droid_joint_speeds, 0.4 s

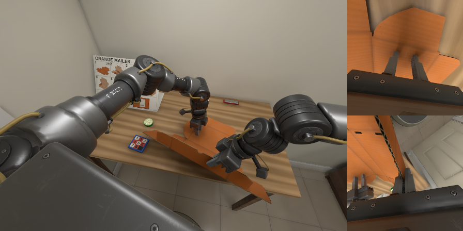R joints 90 17 -96 123 -58 0 111, 358 10 197, -17 43 -89, -97 7 22, 3. L joints 82 10 -118 64 -54 11 54, 591 120 18, -2 -14 -99, 100 -6 -2, 31. Torso joints 792. Base. Head 27 49. Camera 117 35 685, 58 29 -76, 45 -89 0

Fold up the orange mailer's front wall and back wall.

[-0.02, -0.02, -0.05, -0.80, -0.03, 0.50, -0.62, 1.00, 0.00, 0.00, 0.00, -0.01, 0.00, 0.00, 0.00, 0.72, 0.000, 0.000, 0.000, 0.000, 0.00, 0.00]
